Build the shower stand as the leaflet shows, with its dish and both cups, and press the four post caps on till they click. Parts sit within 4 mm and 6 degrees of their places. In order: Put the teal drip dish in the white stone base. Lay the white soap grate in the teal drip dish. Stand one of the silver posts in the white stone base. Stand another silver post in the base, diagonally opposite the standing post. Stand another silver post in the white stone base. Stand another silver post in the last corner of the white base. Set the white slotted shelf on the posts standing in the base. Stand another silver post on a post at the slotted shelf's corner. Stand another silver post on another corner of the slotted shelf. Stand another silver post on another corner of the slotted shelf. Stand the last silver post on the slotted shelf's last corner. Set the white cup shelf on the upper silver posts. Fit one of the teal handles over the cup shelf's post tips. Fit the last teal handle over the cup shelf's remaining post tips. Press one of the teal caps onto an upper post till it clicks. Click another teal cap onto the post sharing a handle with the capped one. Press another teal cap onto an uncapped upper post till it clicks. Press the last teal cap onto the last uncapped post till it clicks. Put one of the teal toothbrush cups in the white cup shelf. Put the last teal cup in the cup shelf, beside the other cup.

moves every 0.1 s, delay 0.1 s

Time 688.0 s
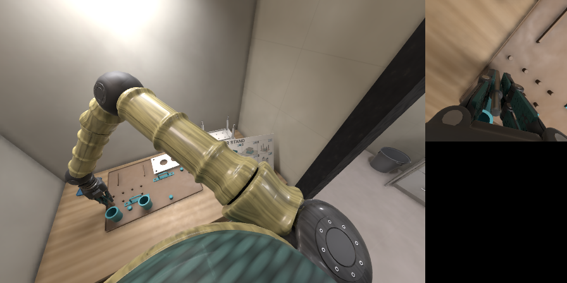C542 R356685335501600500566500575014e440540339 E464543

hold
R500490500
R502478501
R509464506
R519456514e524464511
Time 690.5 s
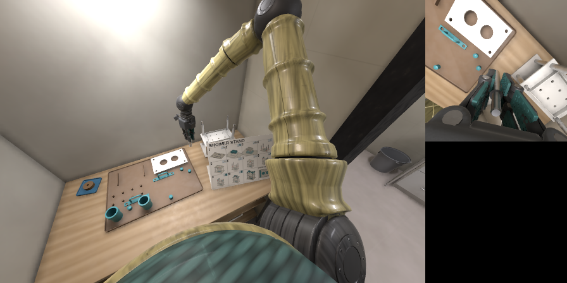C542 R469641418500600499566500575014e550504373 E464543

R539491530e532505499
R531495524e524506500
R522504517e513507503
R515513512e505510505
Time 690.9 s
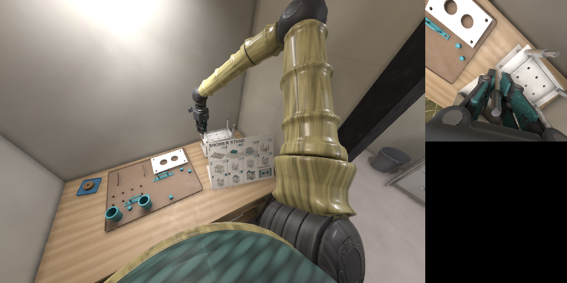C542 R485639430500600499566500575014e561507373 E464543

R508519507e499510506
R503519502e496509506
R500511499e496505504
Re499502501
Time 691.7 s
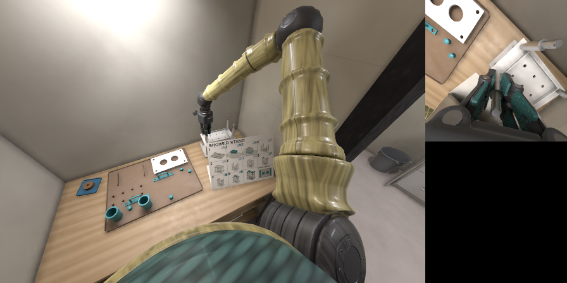C542 R488646432501600500566500575014e561511376 E464543

R502503497
R502503496
R502503496
R501504497
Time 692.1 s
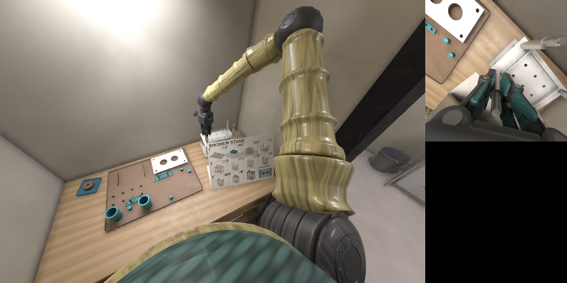C542 R489648431501600500566500575014e561511376 E464543

R500505499
R500505500
R500505500
R500505499
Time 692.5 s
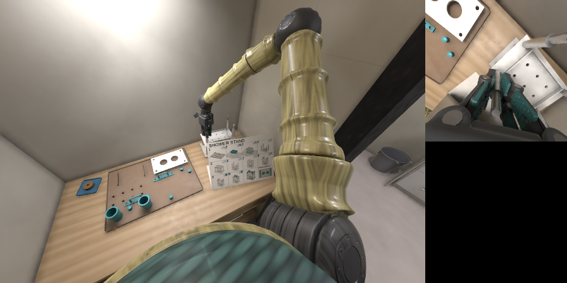C542 R490650431501600500566500575014e560512376 E464543

R499505499
R499505499
R499505499
R500505499
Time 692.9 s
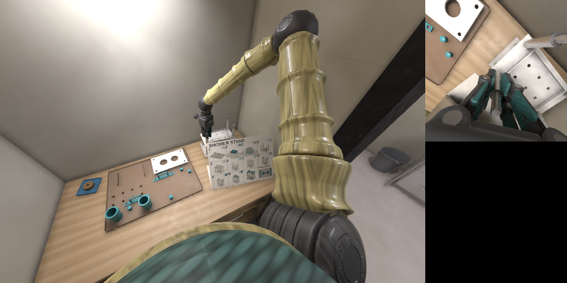C542 R489653431501600500566500575014e559513377 E464543

R500505500
R500505500
R500505499
R500504499
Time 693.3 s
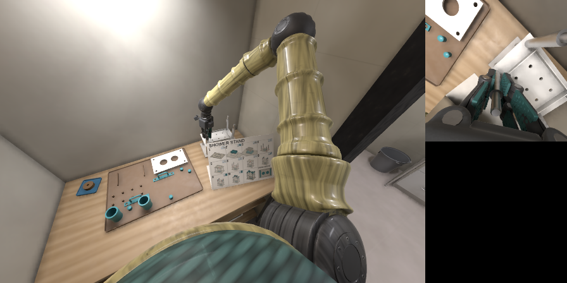C542 R489655431501600500566500575014e558514378 E464543

R500505499
R499508499
R500510499e499507504
R500500500e501500500
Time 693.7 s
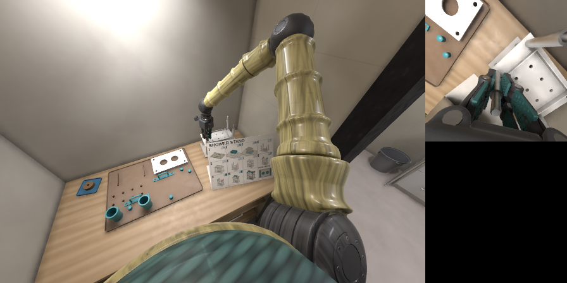C542 R489656432501600500566499575014e558515379 E464543

hold
hold
hold
hold
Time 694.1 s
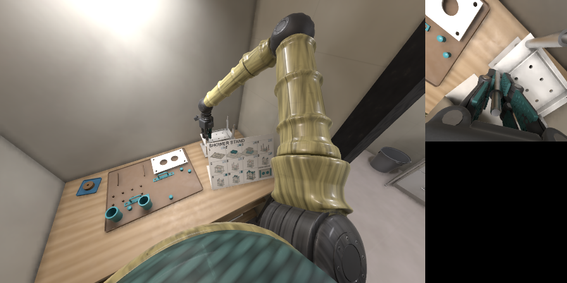C542 R489655431501600500566500575014e558514378 E464543

hold
R500501499500500500519
hold
hold
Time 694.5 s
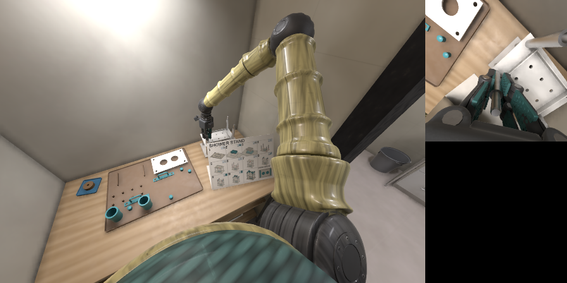C542 R489656431501600500566499575021e558514378 E464543

R499499500
R499494500
R499486499
R498472499
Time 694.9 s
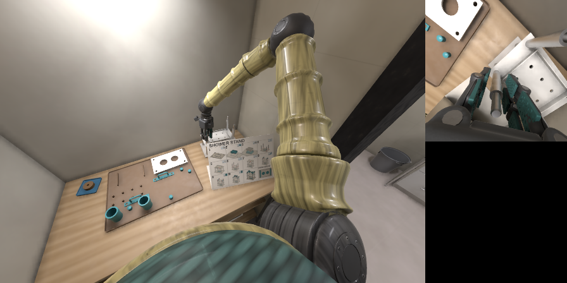C542 R489654431501600500566500575033e558513377 E464543

R493457498e509480487
R481451495501501501511e502477486
R461460490502504502500e485478488
R444477487505507505500e467480491
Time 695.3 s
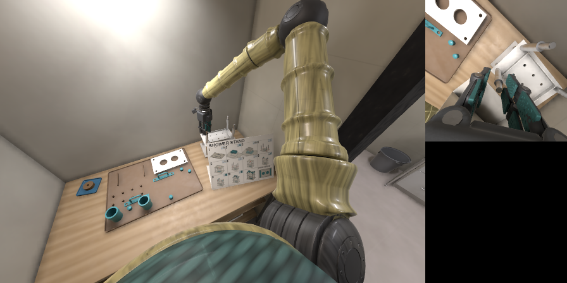C542 R483637430499600501568500574041e557503372 E464543

R436498486509511508500e452482492
R436510485511513510500e445485493
R440514485512513510500e448492495
R444514486512513510500e449496494
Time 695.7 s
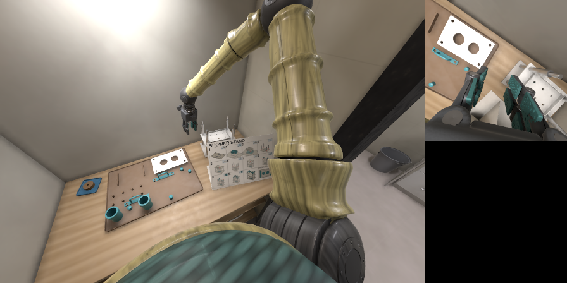C542 R457637424490598516579498562044e536497369 E464543

R449515487511512508500e446499492
R451516487510510507500e443501490
R453518489509508506500e442505490
R457525490506506504500e441511491
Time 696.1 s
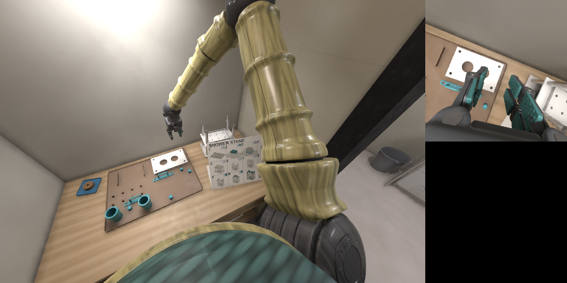C542 R435643419483593533588499547044e512498365 E464543

R465529492503504502500e446516493
R476530494e459518496
R484529496501500501500e470519500
R490530497e477520503
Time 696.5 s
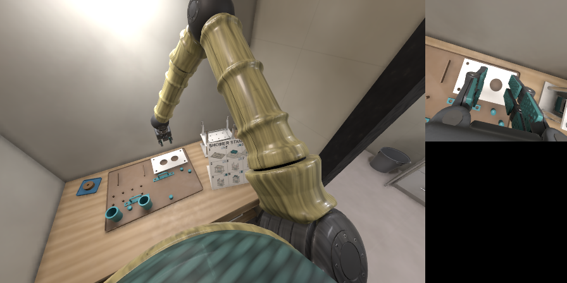C542 R422655416483591538590499543044e494506364 E464543

R494530499
R496531499
R498532499
R500531500
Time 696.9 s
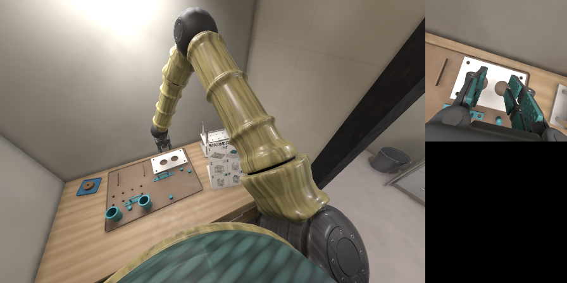C542 R419669415482591538590499543044e486515366 E464543

R501531500
R501531500
R500530500
R500525499
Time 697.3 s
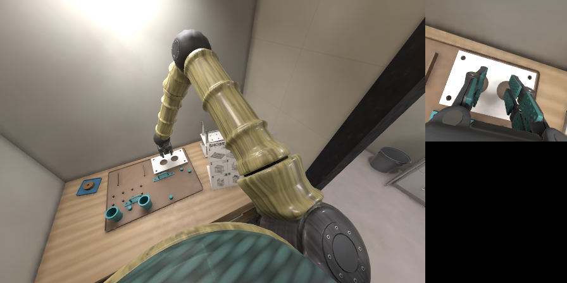C542 R419683415482591538590499543044e484527371 E464543

R500518499500500500500
R500508500
hold
R500500499
